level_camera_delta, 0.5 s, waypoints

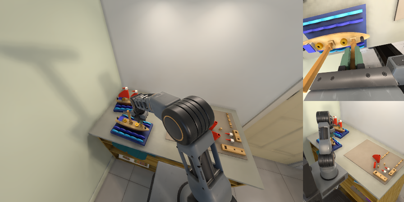R -73 580 386, 0 100 0, 94 0 -35, 11. Base. Camera 1556, 0 71 70, 100 0 0

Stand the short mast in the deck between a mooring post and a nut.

R500516500500500500489 B500500500
